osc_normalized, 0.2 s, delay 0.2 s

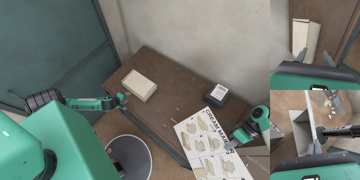R 568 -326 318, -55 -10 -83, -81 31 50, 3. L 393 271 110, 69 12 -71, -70 -14 -70, 59. Base. Camera 291 -153 1004, 18 43 -88, 78 -61 -14

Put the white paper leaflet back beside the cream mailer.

[-0.021, 0.023, 0.128, 0.000, -0.004, -0.065, 1.00, 0.000, 0.000, 0.000, 0.000, 0.000, 0.000, -0.08, 0.000, 0.000, 0.000]
